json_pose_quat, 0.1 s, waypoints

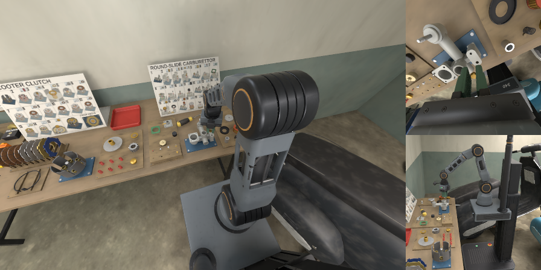R 416 -19 112, 0 1 -100, -41 -91 -1, 13. Base. Head -17 54. Camera 10 144 650, 57 -17 -80, -29 -96 0
{"arm": {"position": [0.416, -0.019, 0.112], "rotation": [0.003, -0.978, 0.208, 0.001], "gripper": 0.013}, "base": [0.000, 0.000, 0.000], "head": [-0.295, 0.935]}

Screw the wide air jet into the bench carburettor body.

{"arm": {"position": [0.417, -0.030, 0.092], "rotation": [-0.001, -0.982, 0.189, 0.000], "gripper": 0.001}, "head": [-0.288, 0.934]}
